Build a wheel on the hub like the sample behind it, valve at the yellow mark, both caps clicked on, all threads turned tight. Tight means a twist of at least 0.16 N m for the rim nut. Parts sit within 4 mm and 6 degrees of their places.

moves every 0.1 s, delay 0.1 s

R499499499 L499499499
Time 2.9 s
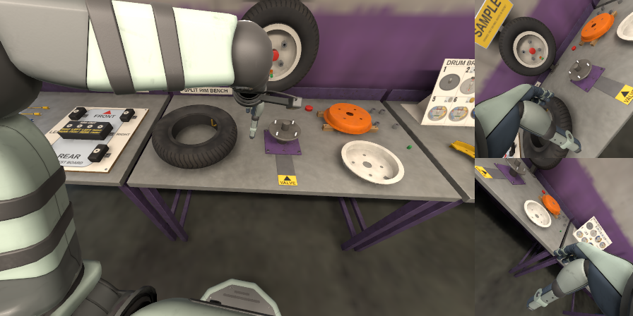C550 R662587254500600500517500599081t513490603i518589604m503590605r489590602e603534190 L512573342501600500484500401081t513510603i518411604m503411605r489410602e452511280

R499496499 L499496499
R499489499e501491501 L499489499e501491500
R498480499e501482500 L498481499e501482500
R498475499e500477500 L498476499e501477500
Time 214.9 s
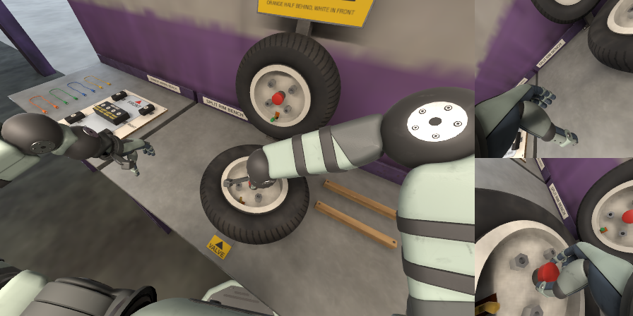C550 R515629333500600500508500600025t513512604i513563606m505537555r492536548e555533286 L427609337500600500478500402070t513502605i518419605m503419605r490419602e380561263

Rt500499500i500502500
Rt500495500i500505500
Rt500493500i500509500m500499504r500499503
Rt500495500m500500505r500498505
Rt500498500m500500505r500498505
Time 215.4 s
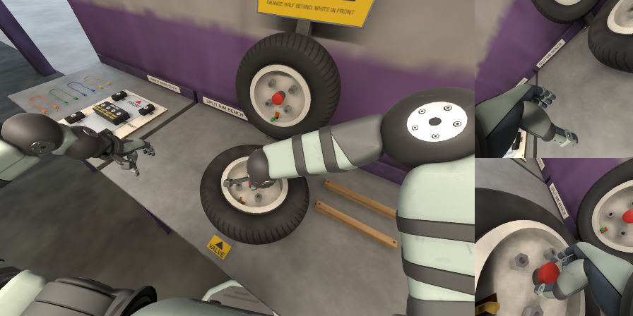C550 R515629333500600500508500600035t513506604i513571606m506537558r492535551e555533286 L427609337500600500478500402070t513502605i518419605m503419605r490419602e380561263

Rm500500504r500499504
hold
R501494499r500500502
R501484499m500500501
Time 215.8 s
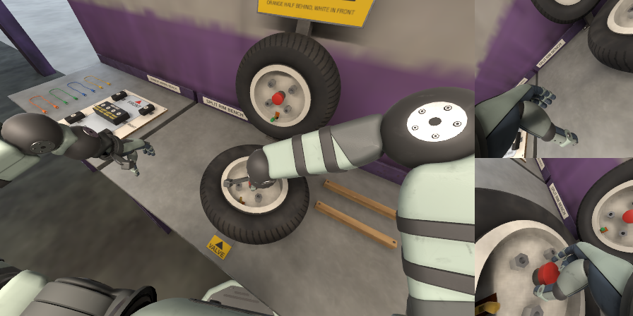C550 R515628333500600500508500600036t513506604i513572606m505537562r492534555e555533285 L427609337500600500478500402070t513502605i518419605m503419605r490419602e380561263

R501481494
R502486485
R502494479
R503501479
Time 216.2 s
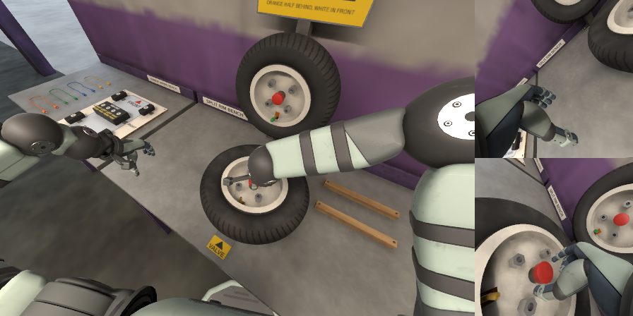C550 R515623328500600500508500600036t513506604i513572606m505537562r492534556e556528282 L427609337500600500478500402070t513502605i518419605m503419605r490419602e380561263

R502507485
R501511491
R501513495
R501515495e497511508
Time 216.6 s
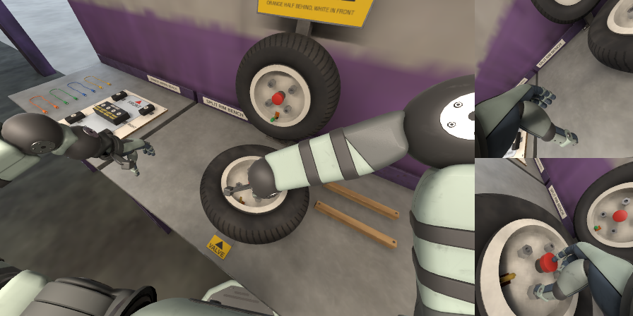C550 R515625325500600501508499600037t513506604i512574605m505537562r492534556e555529283 L427609338500600500478500402070t513502605i518419605m503419605r490419602e380561263

R501515495i500498500e497511508
Ri501497500e498509507
R502512499
R503507500i502494501
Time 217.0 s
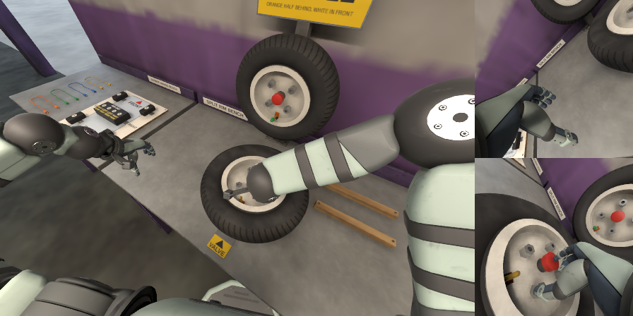C550 R515626325500600504508496600037t513506604i511575604m505537562r492534556e555530284 L427610338500600500478500402070t513502605i518419605m503419605r490419602e380561264

R503502500i502494501
R502498501i502494501
R501494500i501495501
R501490499
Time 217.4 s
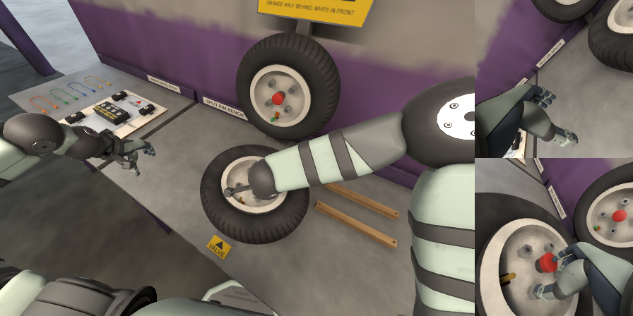C550 R515625325500600501508499600035t513506604i513571605m505537562r492534556e556529282 L427610338500600500478500402070t513502605i518419605m503419605r490419602e380560263

R501489498i499500500
R501493498i499503500
hold
hold
